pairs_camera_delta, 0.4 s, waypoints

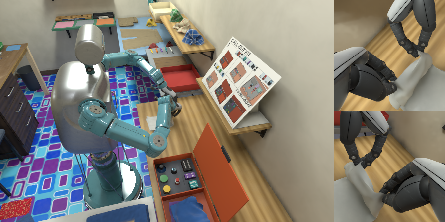R 42 23 1345, -14 62 77, 81 -37 45, 0, tips 12 47 122, 23 53 125, 4 52 124. L 21 -37 1413, -5 86 50, -98 -14 14, 0, tips 14 -47 122, 22 -56 125, 5 -57 124. Base. Camera 1012, 0 -75 -66

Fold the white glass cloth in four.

R: position x=-44 y=+11 z=-12 rotation rx=+2.1 ry=+1.4 rz=-2.8 thumb thumb_x=+6 thumb_y=+19 thumb_z=-10 index index_x=-4 index_y=-18 index_z=-9 middle middle_x=+0 middle_y=-7 middle_z=-3 | L: position x=-44 y=+9 z=-12 rotation rx=-0.9 ry=+2.7 rz=-2.2 thumb thumb_x=+3 thumb_y=-5 thumb_z=-2 index index_x=-2 index_y=+8 index_z=-3 middle middle_x=+0 middle_y=+3 middle_z=-1 | base forward=+0 left=+0 turn_left=+0.0
